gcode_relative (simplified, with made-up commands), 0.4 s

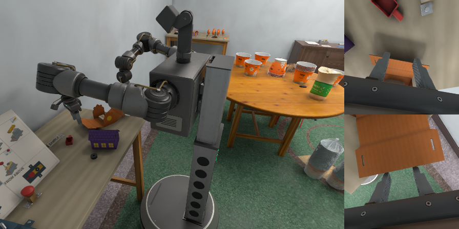R 469 -149 41, 3 9 -100, 92 -39 -1, 44. L 590 141 83, -4 -8 -100, 92 -40 0, 46. Base. Camera -178 820 712, 26 -80 -54, -94 -33 4

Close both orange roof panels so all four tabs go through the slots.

T2 G91 G1 X0.0 Y-1.0 Z-33.3 A0.2 B-0.1 C0.5 S46.4
